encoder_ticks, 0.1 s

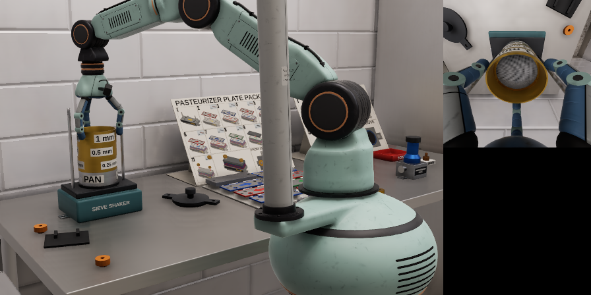R joints -26 45 57 -2 74 -33, 577 281 221, -1 0 -100, 50 86 0, 102, tips 0 -60 147, 52 29 147, -50 28 147. Torso joints 317. Base. Camera -771 842 460, 80 -57 -20, -59 -81 0
1750,2564,2694,2026,2894,1672,102,0,-60,147,52,29,147,-50,28,147,317,0,0,2048

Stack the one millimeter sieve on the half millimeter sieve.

1747,2544,2700,2025,2908,1675,142,0,-82,146,71,41,146,-70,40,146,317,0,0,2048
